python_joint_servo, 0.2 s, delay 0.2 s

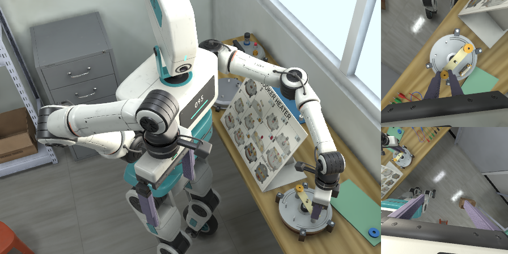R joints 1 142 22 78 -38 115 -170, 326 -389 550, 0 0 -100, 0 -100 0, 128. L joints 90 4 -104 53 -81 79 60, 568 35 99, -1 0 -100, -20 98 1, 25. Torso joints 396. Base. Camera 674 -769 1299, -41 56 -72, 84 54 -6
right.servo_j([0.026, 2.481, 0.389, 1.360, -0.661, 2.000, -2.961])
right.gripper.move(0.128)
left.servo_j([1.567, 0.067, -1.819, 0.930, -1.418, 1.380, 1.046])
left.gripper.move(0.025)
torso.move(0.396)
base.move(0.000, 0.000, 0.000)

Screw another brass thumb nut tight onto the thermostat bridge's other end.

right.servo_j([0.028, 2.475, 0.386, 1.371, -0.664, 1.993, -2.958])
left.servo_j([1.551, 0.064, -1.796, 0.928, -1.454, 1.389, 0.157])
left.gripper.move(0.021)
torso.move(0.398)
